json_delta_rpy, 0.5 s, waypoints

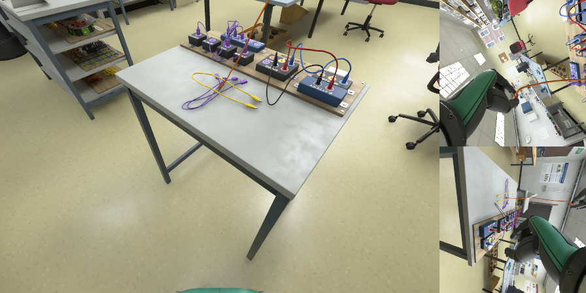R 518 -419 223, 76 -14 -64, 18 98 -1, 13, tips 15 27 124, 15 67 125, 6 43 74, -10 40 66, -21 39 59. L 632 -130 442, 90 36 -25, -37 93 0, 0, tips 14 -36 124, 16 -57 126, 6 -45 64, -10 -43 57, -22 -42 51. Base. Head 0 40. Camera 162 0 400, 64 0 -77, 0 -100 0

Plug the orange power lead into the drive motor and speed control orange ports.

{"right": {"position": {"x": -0.1, "y": 0.1, "z": 0.1}, "thumb": {"thumb_x": -0.2, "thumb_y": -0.6, "thumb_z": -0.3}, "index": {"index_x": -0.3, "index_y": 0.1, "index_z": -0.1}, "middle": {"middle_x": -0.4, "middle_y": 0.1, "middle_z": -0.6}, "ring": {"ring_x": -0.2, "ring_y": 0.2, "ring_z": -0.8}, "little": {"little_x": 0.4, "little_y": 0.1, "little_z": -0.2}}, "left": {"position": {"x": 25.6, "y": 33.2, "z": 9.3}, "rotation": {"roll": 0.5, "pitch": 0.0, "yaw": -0.5}, "thumb": {"thumb_x": 1.7, "thumb_y": -11.1, "thumb_z": -3.5}, "index": {"index_x": 1.9, "index_y": 11.4, "index_z": -3.5}, "middle": {"middle_x": 0.0, "middle_y": 0.1, "middle_z": 0.0}, "ring": {"ring_x": -0.1, "ring_y": 0.0, "ring_z": 0.1}, "little": {"little_x": 0.4, "little_y": 0.3, "little_z": 0.1}}, "base": {"forward": 0.1, "left": 0.1, "turn_left": 0.0}, "head": {"pan": 0.2, "tilt": -0.1}}
